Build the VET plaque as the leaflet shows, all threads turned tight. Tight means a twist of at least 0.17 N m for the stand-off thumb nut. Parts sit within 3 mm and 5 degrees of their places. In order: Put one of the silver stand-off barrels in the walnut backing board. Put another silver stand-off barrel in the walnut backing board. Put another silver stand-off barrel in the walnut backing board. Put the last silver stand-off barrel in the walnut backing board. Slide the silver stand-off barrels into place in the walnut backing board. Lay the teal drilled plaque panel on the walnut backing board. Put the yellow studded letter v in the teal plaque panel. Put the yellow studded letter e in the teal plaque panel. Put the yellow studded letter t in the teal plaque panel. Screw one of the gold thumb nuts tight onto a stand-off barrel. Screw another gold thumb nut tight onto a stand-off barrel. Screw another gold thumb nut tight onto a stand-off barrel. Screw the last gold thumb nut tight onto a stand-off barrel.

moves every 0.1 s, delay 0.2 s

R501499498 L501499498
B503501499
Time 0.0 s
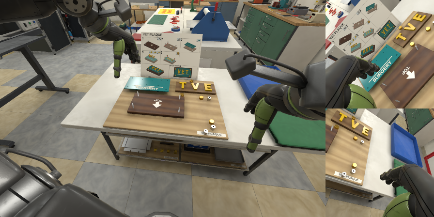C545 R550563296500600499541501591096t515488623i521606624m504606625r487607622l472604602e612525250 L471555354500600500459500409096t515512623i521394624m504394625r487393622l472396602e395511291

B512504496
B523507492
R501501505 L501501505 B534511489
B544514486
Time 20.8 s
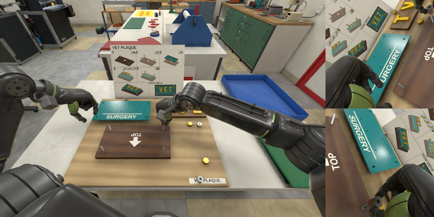C545 R503611340500600499436500577006t515533624i516561625m506545563r490543556l478542551e585565282 L433592332500600500443500418017t515475625i515431625m506456574r490460566l479461560e388595268

R500504499
R500504499
R501504499
R501504499
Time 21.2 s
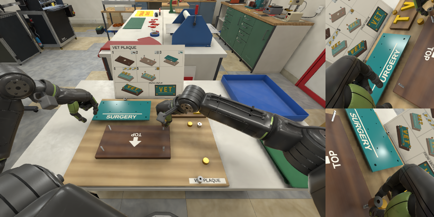C545 R503613339500600499436500577006t515533624i516561625m506545563r490543556l478542551e585566282 L433592332500600500443500418017t515475625i515431625m506456574r490460566l479461560e388595268

R501504499
R500504499t502510497
R500504498
R500504498
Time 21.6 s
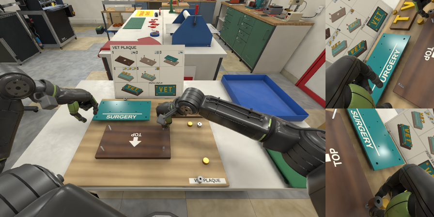C545 R503616340500600499436500577006t515533624i516561625m506545563r490543556l478542551e585568281 L433592332500600500443500418017t515475625i515431625m506456574r490460566l479461560e388595268

R501504498
R501504499
R500504499
R500504499
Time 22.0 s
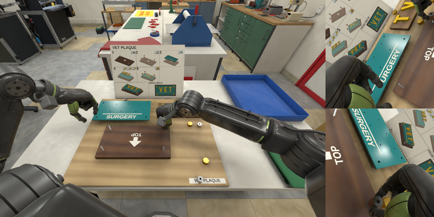C545 R503618339500600499436500577005t515533624i516561625m506545563r490543556l478542551e584569281 L433592332500600500443500418017t515475625i515431625m506456574r490460566l479461560e388595268

R500503498
R500504498
R501504499
R501504499
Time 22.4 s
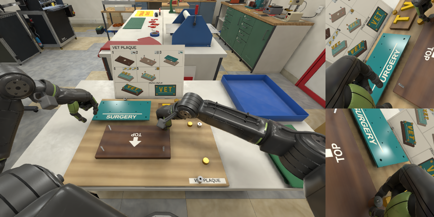C545 R503620340500600499436500577005t516533624i516561625m506545563r490543556l478542551e584570281 L433592332500600500443500418017t515475625i515431625m506456574r490460566l479461560e388595268

R500503499
hold
hold
hold
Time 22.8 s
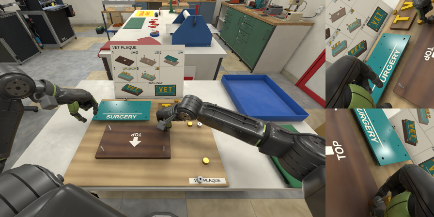C545 R503622340500600499436500577006t516533624i516561625m506545563r490543556l478542551e584572281 L433592332500600500443500418017t515475625i515431625m506456574r490460566l479461560e388595268

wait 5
Rt501506499i501494499
R501499498t500501500i500499500
Rt500498500i500502500
R501499499t500496500i500504500
Rt500493500i500507500m500500502r500499502l500499501
Rm500498504r500498504l501498503
Rm500499508r501496505l501498506
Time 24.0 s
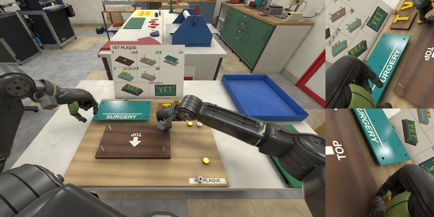C545 R503622340500600499436500577010t515530624i515564626m506545563r490543556l478542551e584572281 L433592332500600500443500418017t515475625i515431625m506456574r490460566l479461560e388595268

Rm500498508r500499506l500499504
Rm500500506r500500504l500500502
Rm500500502r500501503l500500502
Rm500501502r500500502
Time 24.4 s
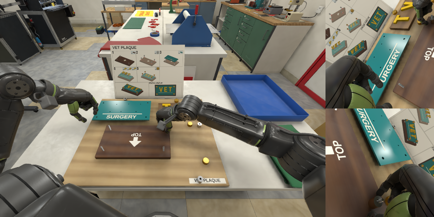C545 R503622340500600499436500577017t515525624i515570626m506543571r490540562l478540556e584572281 L433592332500600500443500418017t515475625i515431625m506456574r490460566l479461560e388595268

Rr500500502
R500493499l501500501
R500483498r500500501l501500501
R501472496
R505463492500499500500l500499501
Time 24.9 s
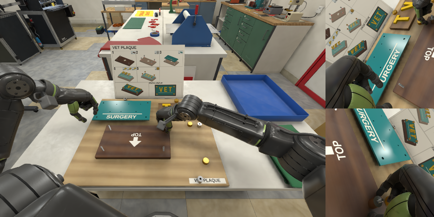C545 R503621340500600499436500577017t515525625i515570626m507544574r490541565l478540558e584571281 L433592332500600500443500418017t515475625i515431625m506456574r490460566l479461560e388595268

R511463483500498500500
R518476470500495500500
R525490460500492500500
R528497457500491500500e535499478
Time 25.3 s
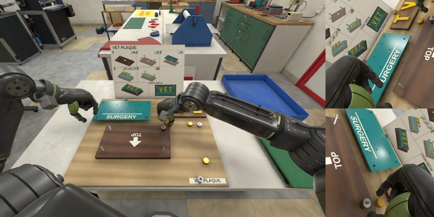C545 R507607338500600500435500576017t515525625i515570626m507544574r490541566l479539559e590563283 L435591334500600500443500418017t515475625i515431625m506456574r490460566l479461560e389594271

R528499456500491500500e535498475
R527500456500491500500
R526500456499491499500
R527500456499491499500
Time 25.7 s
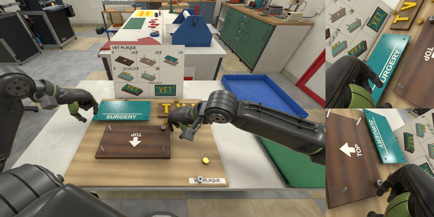C545 R516605319500600501426499567017t515525625i515570626m507544574r490541566l478539559e604564271 L433592332500600500443500418017t515475625i515431625m506456574r490460566l479461560e388595268

R527501456499491500500
R527502457499491500500
R524508462500492500500
R518522471500495500500
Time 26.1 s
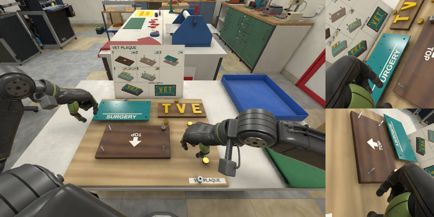C545 R528605300500600500418500557017t515525625i515570626m507544574r490541566l478539559e618564256 L433592332501600500443500418017t515475625i515431625m506456574r490460566l479461560e388595268

R511530482
R505527493499499500500
R501518499
R500508500
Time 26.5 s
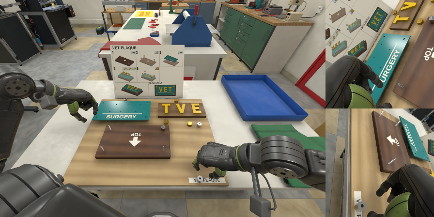C544 R535613288500600501413500550017t515525625i515570626m507544574r490541566l478539559e625569243 L433592332500600500443500418017t515475625i515431625m506456574r490460566l479461560e387595269

hold
hold
hold
R500501499
R499502499e500497502
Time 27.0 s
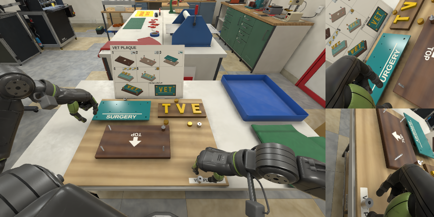C544 R536618287500600500413500550017t515525625i515570626m507544574r490541566l478539559e625572242 L433592332500600500443500418017t515475625i515431625m506456574r490460566l479461560e387595268

R498503500e499499503
R498503500
R498504499
R499504499
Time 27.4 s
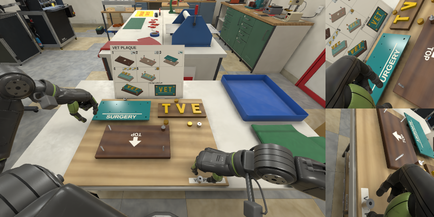C544 R535619287500600500413500550017t515525625i515570626m507544574r490541566l478539559e624571243 L433592332500600500443500418017t515475625i515431625m506456574r490460566l479461560e387595268

R500504499
R500505499
R501505500
R501504500
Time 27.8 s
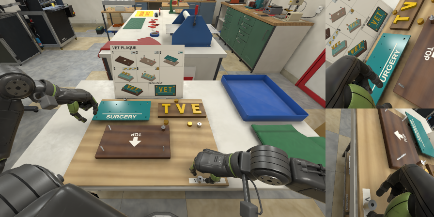C544 R534621287500600500413500550017t515525625i515570626m507544574r490541566l478539559e624573243 L433592332500600500443500418017t515475625i515431625m506456574r490460566l479461560e387595268

R501504499
R501504499
R501504499
R501504499
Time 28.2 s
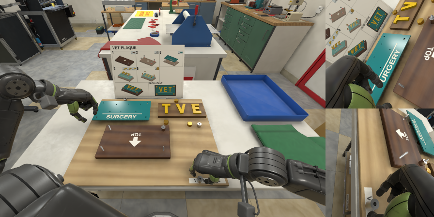C544 R534624287500600500413500550017t515525625i515570626m507544574r490541566l478539559e623574243 L433592332500600500443500418017t515475625i515431625m506456574r490460566l479461560e387595268

R501504499
R501505499
R500504499
R500503499
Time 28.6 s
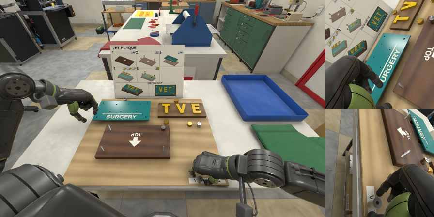C544 R534626287500600500413500550017t515525625i515570626m507544574r490541566l478539559e623575242 L433592332500600500443500418017t515475625i515431625m506456574r490460566l479461560e387595268

R501503499
R501499499
Rt499500500i499501500
hold
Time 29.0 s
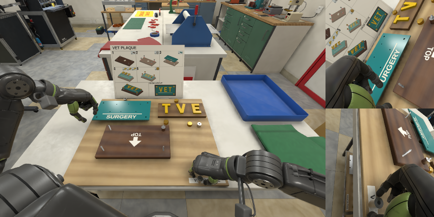C544 R534627288500600500413500550017t515524624i515569626m507544574r490541566l478539559e623576242 L433592332500600500443500418017t515475625i515431625m506456574r490460566l479461560e387595269

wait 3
R501499499t500505500i500494500
R502498499
Rt501505500i501493500
R501499499t500505500i501493500
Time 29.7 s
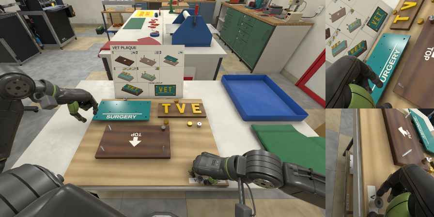C544 R534627287500600500413500550016t515525625i515569626m507544574r490541566l478539559e623576242 L433592332500600500443500418017t515475625i515431625m506456574r490460566l479461560e387595268

Rt500504500i501494500
Rt500505500
Rt501504498i501495498
Rt501508497i501491497m500500498r500500498l501501498
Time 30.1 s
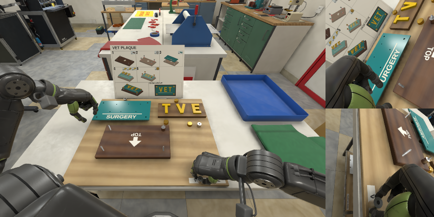C544 R534626287500600500413500550007t515531625i516561626m507544574r490541566l478539559e623576242 L433592332500600500443500418017t515475625i515431625m506456574r490460566l479461560e387595268

Rt501510497i502489496m500500497r500500497
Rm500500497l501501497
Rm500500497r500500497
Rt501511497i501490497m500500497r500500497l500500498
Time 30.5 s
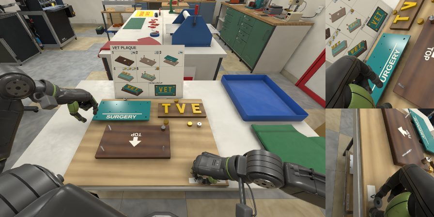C544 R534626287500600500413500550006t515531624i516560626m507544572r490541564l479540558e623576242 L433592332500600500443500418017t515475625i515431625m506456574r490460566l479461560e387595268

Rm500500497l500500498
Rm500500497r500500497l500500498
hold
Rt501510497m500500497r500501497l500501498
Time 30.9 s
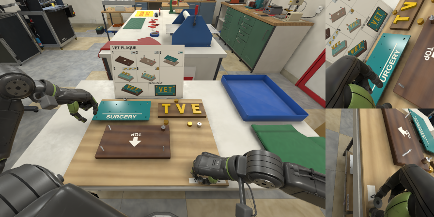C544 R534626287500600500413500550006t515531624i516560626m507544569r490541561l479540555e623576242 L433592332500600500443500418017t515475625i515431625m506456574r490460566l479461560e387595268

R501498499
R501489499m500500497r500501498l500501498
R501478499
R500465499
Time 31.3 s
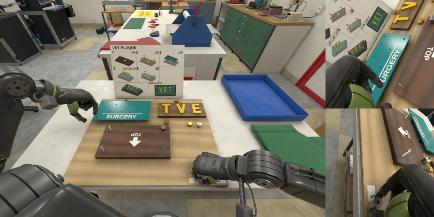C544 R534626287500600500413500550006t515532624i516560626m507544565r490541558l478541552e623576242 L433592332500600500443500418017t515475625i515431625m506456574r490460566l479461560e387595268

R498458501m500501499r499501499l500501499
R488462509
R477471519
R469484526
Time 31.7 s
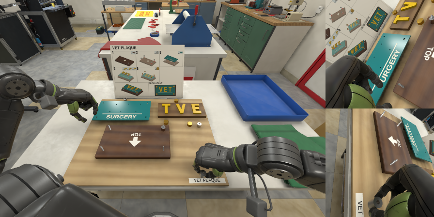C544 R533611288500600500413500550006t515532624i516560626m507545563r490542556l478542551e624569245 L433592332500600500443500418017t515475625i515431625m506456574r490460566l479461560e387595268

R466494530
R465498531e468499537
R465499530501501501500e465498534
R466500528e467498529
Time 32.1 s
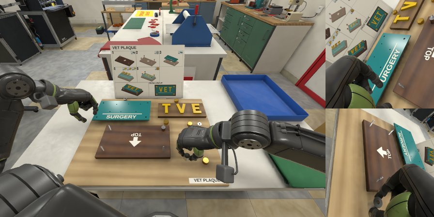C544 R519605300500600499413501550006t515532624i516560626m507545563r490542556l478542551e613565261 L433592332500600500443500418017t515475625i515431625m506456574r490460566l479461560e388595268

R469500526
R478504518
R488508510
R496505504
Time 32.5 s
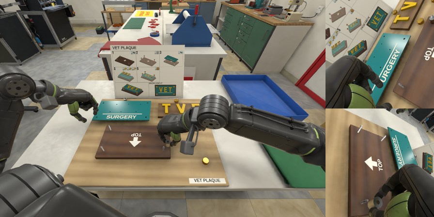C545 R505606313500600500414500550006t515532624i516560626m507545563r490542556l478542551e599565274 L433592332500600500443500418017t515475625i515431625m506456574r490460566l479461560e388595268

hold
hold
hold
R500500499
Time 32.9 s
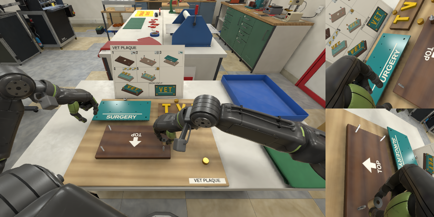C545 R503608315500600500414500550006t515532624i516560626m507545563r490542556l478542551e595566276 L433592332500600500443500418017t515475625i515431625m506456574r490460566l479461560e388595268

R500501498
R500503497
R500504497
R500504498
R500504498
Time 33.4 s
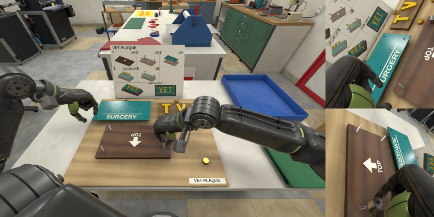C545 R503609314500600500414500550006t515532624i516560626m507545563r490542556l478542551e595567276 L433592332500600500443500418017t515475625i515431625m506456574r490460566l479461560e388595268

R500504498
R501504498
R501504499
R501505499
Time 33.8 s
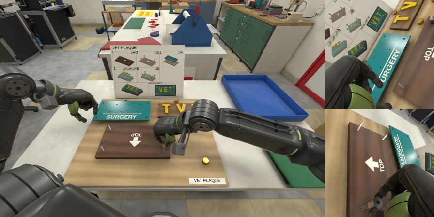C545 R502611314500600500414499550006t515532624i516560626m507545563r490542556l478542551e595568276 L433592332500600500443500418017t515475625i515431625m506456574r490460566l479461560e388595268

R500505499
R501504499
R501504499
R501504499
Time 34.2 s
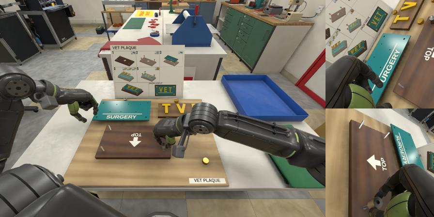C545 R502613314500600500414500550006t515532624i516560626m507545563r490542556l478542551e595570276 L433592332500600500443500418017t515475625i515431625m506456574r490460566l479461560e388595268

R500504499
R500504499
R501504498
R501504498
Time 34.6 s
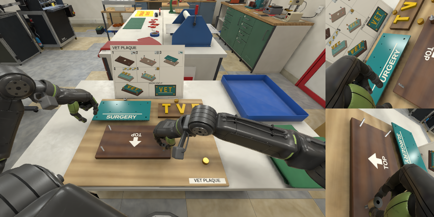C545 R502616314500600500414500550006t515532624i516560626m507545563r490542556l478542551e595571275 L433592332500600500443500418017t515475625i515431625m506456574r490460566l479461560e388595268

R501504499
R500505499
R500505499
R500504499
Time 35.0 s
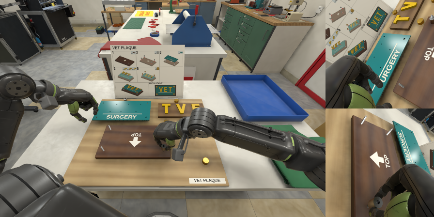C545 R503618314500600500414499550006t515532624i516560626m507545563r490542556l478542551e595572275 L433592332500600500443500418017t515475625i515431625m506456574r490460566l479461560e388595268

R501503499
R501504499
R501504499
R500504499
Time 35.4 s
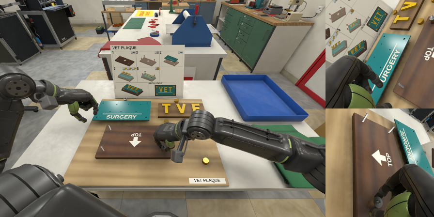C545 R502620314500600500414500550006t515532624i516560626m507545563r490542556l478542551e595574275 L433592332500600500443500418017t515475625i515431625m506456574r490460566l479461560e388595268

R500503498
R501501498
hold
hold
